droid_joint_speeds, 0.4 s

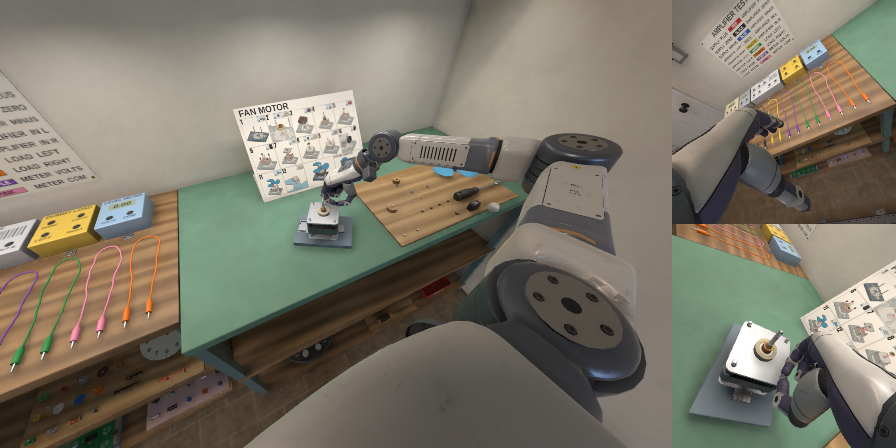R joints 90 79 -98 105 105 -45 -18, 514 -339 81, -2 10 -99, 79 61 5, 0, tips 18 36 105, 19 55 107, 7 44 69, -10 40 62, -21 39 55. L joints 92 96 -53 126 94 -90 31, 380 400 304, 0 0 -100, -100 0 0, 96, tips 15 12 123, 21 -106 124, 4 -106 125, -13 -107 122, -28 -104 102. Torso joints 615. Base. Camera 114 -47 527, 55 -40 -73, -59 -81 0

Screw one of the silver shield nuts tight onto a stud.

[0.01, -0.01, 0.01, 0.45, -1.50, -0.38, 2.49, 1.00, 0.000, 0.000, 0.000, 0.000, 0.000, 0.000, 0.000, 0.000, -0.009, 0.000, 0.002, -0.007, -0.002, 0.002, -0.006, 0.00, 0.00, 0.00, 0.00, 0.00, 0.00, 0.00, 0.00, 0.000, 0.000, 0.000, 0.000, 0.000, 0.000, 0.000, 0.000, 0.000, 0.000, 0.000, 0.000, 0.000, 0.000, 0.000, 0.000, 0.000, 0.000, 0.000]
